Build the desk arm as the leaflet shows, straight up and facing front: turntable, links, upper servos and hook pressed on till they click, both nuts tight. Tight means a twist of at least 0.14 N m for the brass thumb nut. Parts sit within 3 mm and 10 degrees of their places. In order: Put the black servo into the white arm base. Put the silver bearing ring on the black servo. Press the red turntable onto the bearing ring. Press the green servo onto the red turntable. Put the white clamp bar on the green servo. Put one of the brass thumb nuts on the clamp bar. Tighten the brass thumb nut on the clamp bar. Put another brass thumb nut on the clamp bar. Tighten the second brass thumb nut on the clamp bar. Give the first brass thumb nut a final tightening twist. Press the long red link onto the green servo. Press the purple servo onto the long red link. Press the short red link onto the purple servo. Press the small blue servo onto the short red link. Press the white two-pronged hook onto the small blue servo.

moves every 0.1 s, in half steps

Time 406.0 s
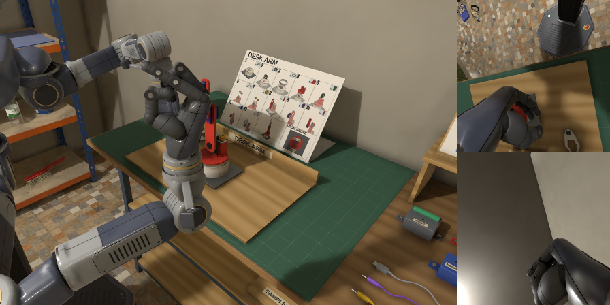C533 R474536358438422494575438523000t521544581i517548624m506543574r490540566l478539560e423609317 L462619486525575562516434573017t515469624i523437626m506437625r490460566l479461560e420583534

R482488398549494510500 L520512569470498548500e469478524
R480496399551492511500 L530516573461496540500e475492521
R480506399552492510500 L539522580453492531500e486524520
R480516399553492508500 L546530588449490520500e496552517
R481526402553490508500 L548540595451486508500e498560514
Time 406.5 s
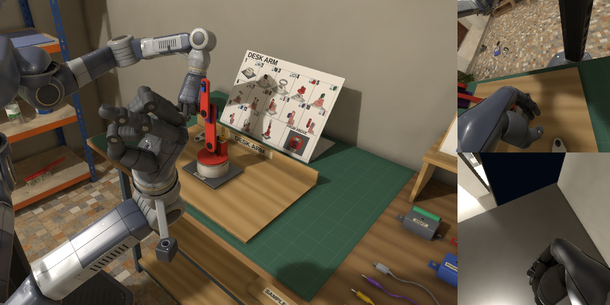C533 R470539327447430452581441498000t521544581i517548624m506543574r490540566l478539560e417621317 L472626507496597525526477594017t515469624i523437626m506437625r490460566l479461560e414586540

R482534406552488510500 L545546598457482501500e498556509
R481542411553488508500 L537550599464478493500e495544509
R483552415554486507500 L527552591472478490500
R485562425554484507500 L513550556488486492500
R487570432554482507500e488534514 L503544515497496497500
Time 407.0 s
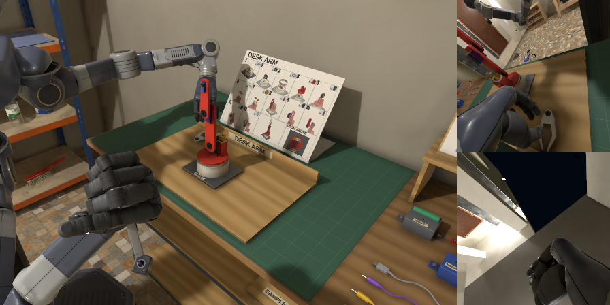C533 R466554303461460417587453482000t521544581i517548624m506543574r490540566l478539560e413633320 L480640527499600498509502600017t515469624i523437626m506437625r490460566l479461560e413598543

R489576441554480507500e488530514 L498532499
R492580454554480507500e491528516 L497522497
R495584469554478504500e494528519 L498510499
R497586479553476503500e494528519
R499586492553476503500e497526519
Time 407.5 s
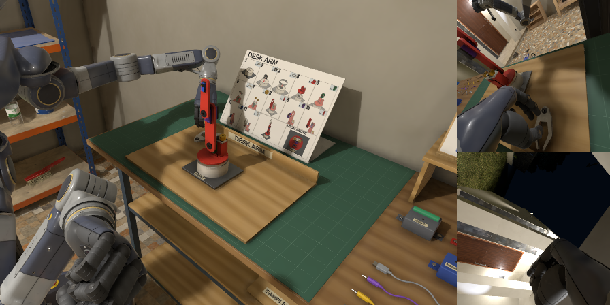C533 R466580292482507402593469481000t521544581i517548624m506543574r490540566l478539560e409641324 L480645527499600498509502600017t515469624i523437626m506437625r490460566l479461560e412601543

R500584503554476501500e500524518
R503582515552476500500e502522520
R502582525552476500500
R503578537552474500500
R504574545552474497500e494518516 L497500500
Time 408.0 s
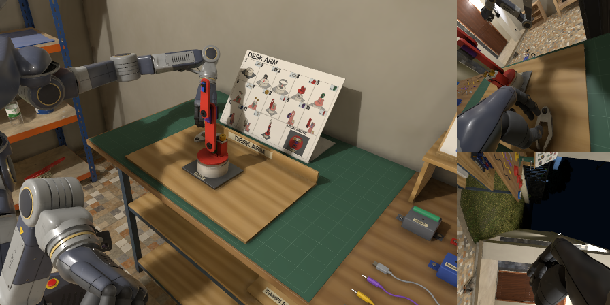C533 R468604299505554416597476490000t521544581i517548624m506543574r490540566l478539560e409648330 L480644527499600498509502600017t515469624i523437626m506437625r490460566l479461560e412601543

R503566552552476497500e494516513
R502562557552476497500e500518521
R503554565552474497500e505520525
R502550572554474498500e505518525
R501542577554476498500
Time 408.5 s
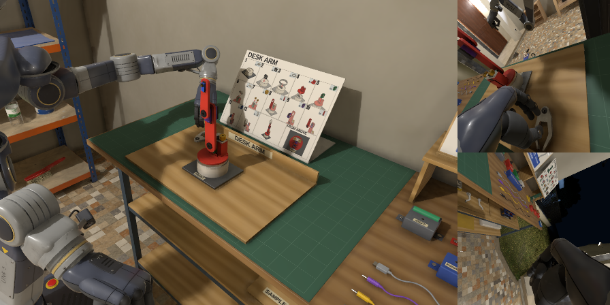C533 R470622319522587455597476502000t521544581i517548624m506543574r490540566l478539560e408654336 L480644527499600498509502600017t515469624i523437626m506437625r490460566l479461560e412601543

R497534578552476497500
R494526579554476496500
R492520580554478498500e488514511
R491512579552478500500e470510495
R488506576555478500500e463510495
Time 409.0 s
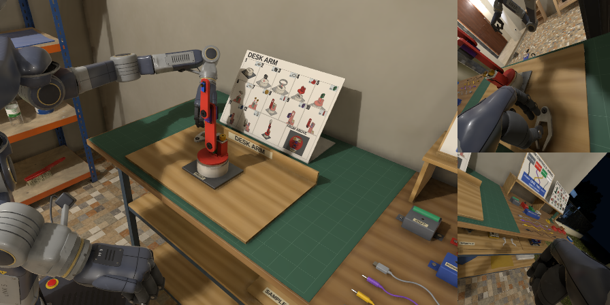C533 R469628343528596508595471510000t521544581i517548624m506543574r490540566l478539560e406658341 L480645527499600498509502600017t515469624i523437626m506437625r490460566l479461560e412601543

R485498574555478500500e460510495
R483494570554478501500e462510499
R485490558547482503500e477510509
R487490544537486503500e491512516
R490492531528488501500
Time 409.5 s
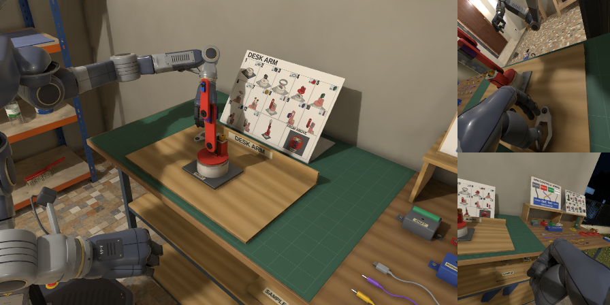C533 R465626361521583552594468513000t521544581i517548624m506543574r490540566l478539560e398661342 L480645527499600498509502600017t515469624i523437626m506437625r490460566l479461560e412601543

R492492519520492501500
R495496509510496501500
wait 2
R497498500
hold
L498504499
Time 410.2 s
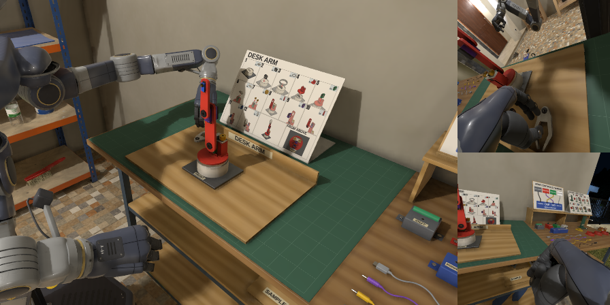C533 R464625363519579558594467513000t521544581i517548624m506543574r490540566l478539560e398662344 L480645527499600498509502600017t515469624i523437626m506437625r490460566l479461560e412601543

L500514497501502498500
L500524497
L498526499
L497526500
L497526500
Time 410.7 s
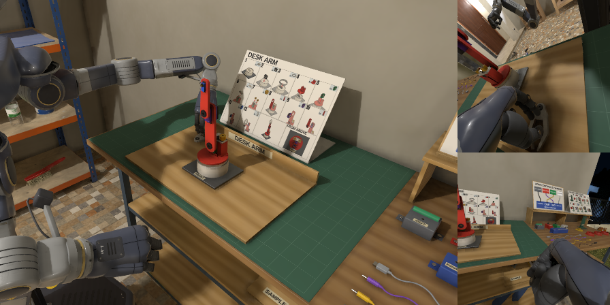C533 R464625363519579558594467513000t521544581i517548624m506543574r490540566l478539560e398662344 L480652526499600499510501599017t515469624i523437626m506437625r490460566l479461560e412604543

L497520500
L498512499
L498506499
hold
L497502500
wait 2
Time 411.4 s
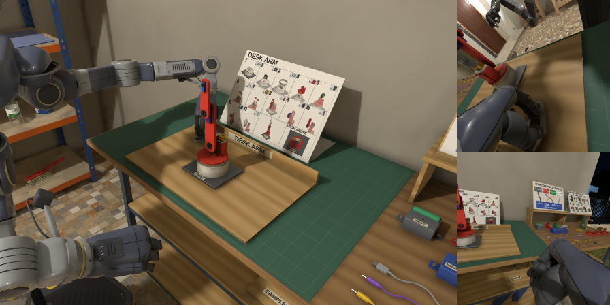C533 R464625363519579558594467513000t521544581i517548624m506543574r490540566l478539560e398662344 L480654526500600499510501599017t515469624i523437625m506437625r490460566l479461560e412606543

L490502494i501500500
L483502486502498501500
L480502483
L480502483i500499500
L483502486e487500510
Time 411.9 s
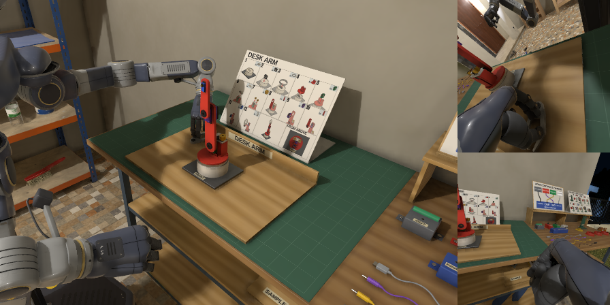C533 R464625363519579558594467513000t521544581i517548624m506543574r490540566l478539560e398662344 L476654523499600500509500600018t514470624i524438625m506437625r490460566l479461560e408608545

L488502490i500498500
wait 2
Lt501498500
Lt502498500
hold
L499500502i500501500m500499500
L502496504
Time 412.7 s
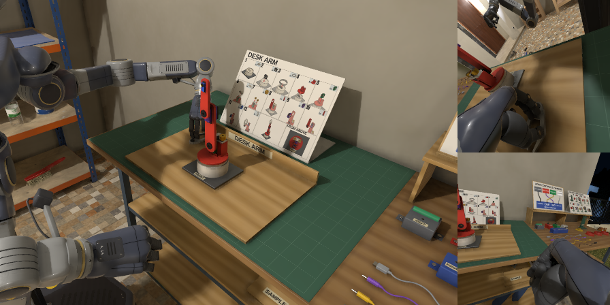C533 R464625363519579558594467513000t521544581i517548624m506543574r490540566l478539560e398662344 L476654522499600500509500600018t515469624i524436625m506437625r490460566l479461560e407607546

L502486504
L500474500
L498456499t499501500m500501500
L496446499
L497462500
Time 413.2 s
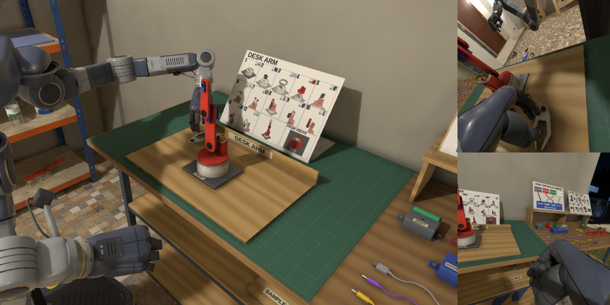C533 R464625363519579558594467513000t521544581i517548624m506543574r490540566l478539560e398662344 L476645523499600500509500600017t515469624i524437625m506437625r490460566l479461560e408603546

hold
hold
L498500499
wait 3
L498500499
hold
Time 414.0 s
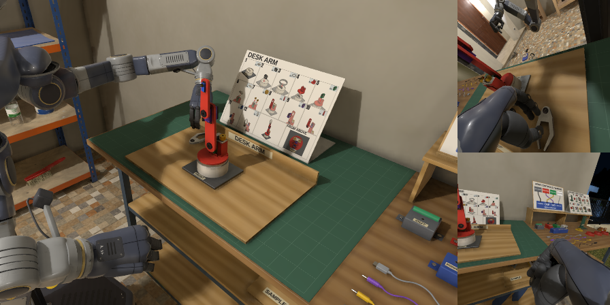C533 R464625363519579558594467513000t521544581i517548624m506543574r490540566l478539560e398662344 L476644523499600500509500600017t515469624i524437625m506437625r490460566l479461560e408603546

hold
hold
L498498499500488500500t500508500i500491500m500491500
L500500497500474500500t500517500i500483500m500483500e477498515
L501502498502460501500t500517500i500483500m500483500
L504502498504448501500
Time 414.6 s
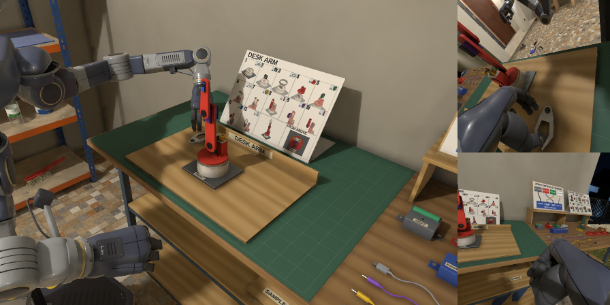C533 R464625363519579558594467513000t521544581i517548624m506543574r490540566l478539560e398662344 L477644522498600500491500600046t515483625i524422625m506422625r490460566l479461560e404603549

L505502497504444501500
L504502495504444501500
L504502495504444501500e462496517
L504502495504444501500
R498500499 L503502497503452500500
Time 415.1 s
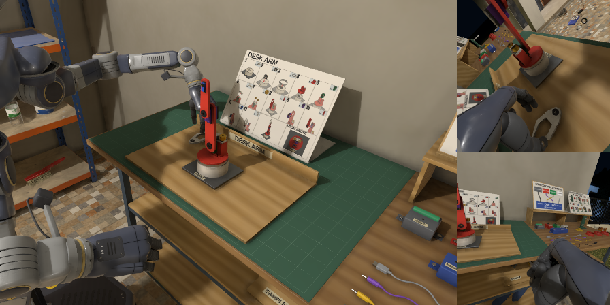C533 R464625363519579558594467513000t521544581i517548624m506543574r490540566l478539560e398662344 L478645521495600503441494580054t515488624i524419625m506419625r490460566l479461560e393603554

L503502497503462500500e481490507
L501500498503472500500
L500500500503480500500
L498500499501490498500
hold
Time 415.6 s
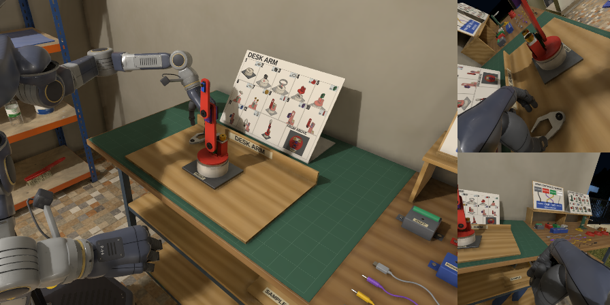C533 R464625363519579558594467513000t521544581i517548624m506543574r490540566l478539560e398662345 L479646521495600504423493564054t515488624i524419625m506419625r490460566l479461560e389601555

hold
L499510502500498500500
L497520503499498502500
L496526502e500506500
L496528502e500508500
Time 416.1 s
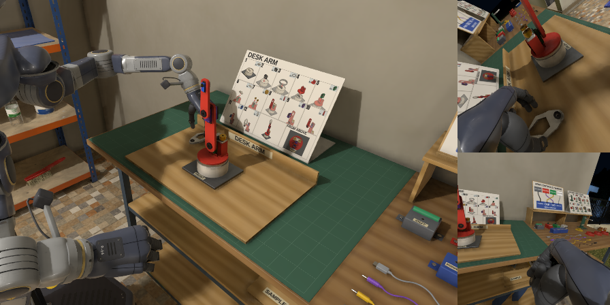C533 R464625363519579558594467513000t521544581i517548624m506543574r490540566l478539560e398662344 L479650521494600504423493563054t515488624i524419625m506419625r490460566l479461560e388602555

L496526502
L497524500
L497516500
L497510500
hold
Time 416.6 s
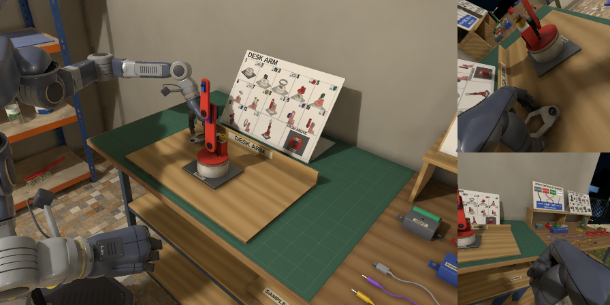C533 R464625363519579558594467513000t521544581i517548624m506543574r490540566l478539560e398662344 L479655522494600503423493563054t515488624i524419625m506419625r490460566l479461560e388606555

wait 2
L498502499
L498504499t500494500i500504500m500504500
Li500505500m500505500
Lt500494500i500505500
Lt500496500i500505500m500504500
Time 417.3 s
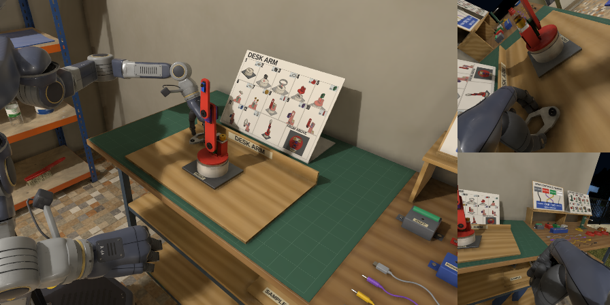C533 R464625363519579558594467513000t521544581i517548624m506543574r490540566l478539560e398662344 L479656522495600503423494563047t515483625i524421625m506422625r490460566l479461560e388606555

Lt500501500m500499500
Li500505500
Li500505500
hold
hold
Li499506500
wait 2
Li500507500
hold
Li500508499
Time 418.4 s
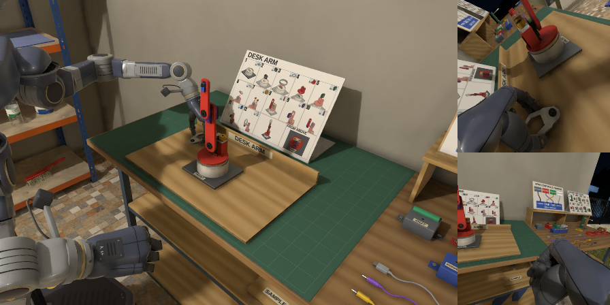C533 R464625363519579558594467513000t521544581i517548624m506543574r490540566l478539560e398662344 L479655521495600503422494563045t515484625i524426626m506422625r490460566l479461560e388606555

Li500509499
hold
Lt500494499i499504499m500502500r500500499l500500499
Lt501488499i499505499m500504500r500500497l500500498
Lt501484498i499507498m500506499l501500497
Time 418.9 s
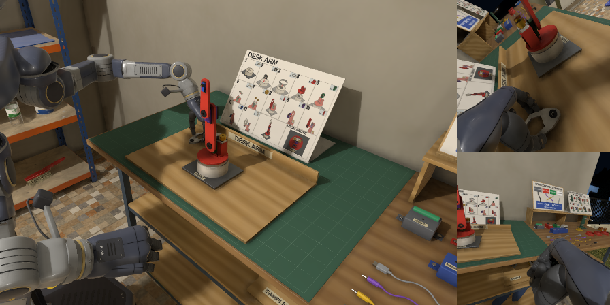C533 R464625363519579558594467513000t521544581i517548624m506543574r490540566l478539560e398662344 L479655521495600503423494563042t515483624i524429626m506423625r490460565l479461559e388606555

Lt501493499i499506499m500502500r500500497
Lt501495499r500500497l501500498
Ll500500498
Lr500499498
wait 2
Rt500500508i499509503
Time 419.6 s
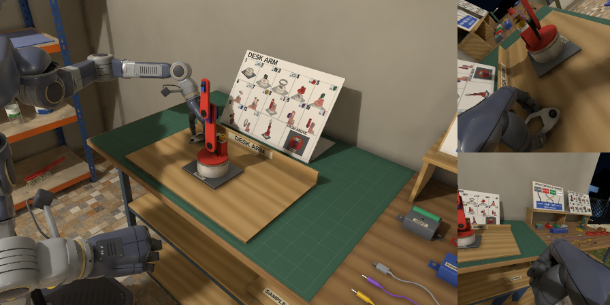C533 R464625363519579558594467513000t521545581i517548625m506543574r490540566l478539560e398662344 L479655521495600503423494563040t515482624i524429626m506424625r490459561l479461555e388606555

Rt498491529i497528504
Rt496467542i498545502
Rt495449533i499546497l501500500
Rt497455514i500531495
Rt498473499
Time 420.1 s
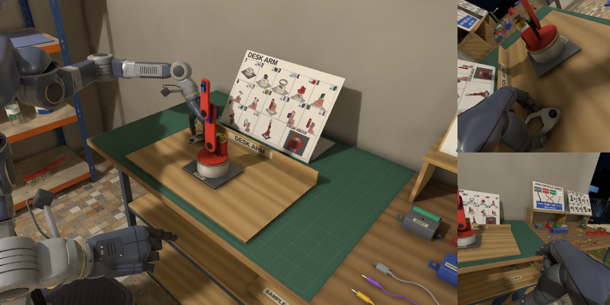C533 R464625363519579558594467513065t516494625i515604624m506543574r490540566l478539560e398662344 L479655521495600503423494563040t515482624i524429626m506424625r490459561l479461555e388606555

hold
hold
R514492517507490504500t500506501i500496501 L497498503
R534484537516480506500t500515501i500488501 L497490503
R551474557523470509500t500516501i500488501 L499482502t501492499i499507498m500503499l500499499
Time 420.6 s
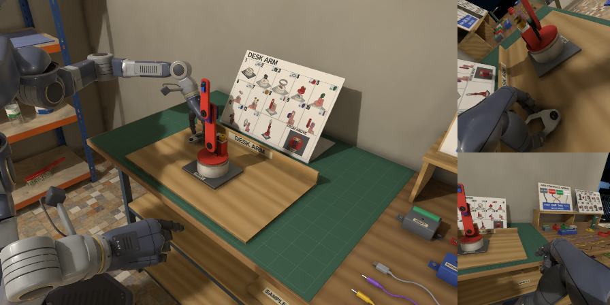C533 R469623369510575566593469521055t515499624i515596626m506543574r490540566l479539560e402660342 L478654522494600504423493563037t515480624i524432625m506425625r490459561l479461555e388605555

R560466575528464513500t500513500i500490500 L500470497501500498500i499505499r500499498
R562462584528462516500t500512500i500489500 L498436490508500494500t500496500m500501500l500499499e500458503
R557462588529466519500t500507500i500489500e547480498 L494402482516500487500t500497500i500502500m500502500l500499499e492434504
R550462587527470520500t500507500i500497500e569462511 L492392469524500481500t499501501i501500501m500501501r500502507l500501506e489426501
R528474553515482513500t500499500i500500499 L492432475519502484500t499498501i501502501m500504501e493452499
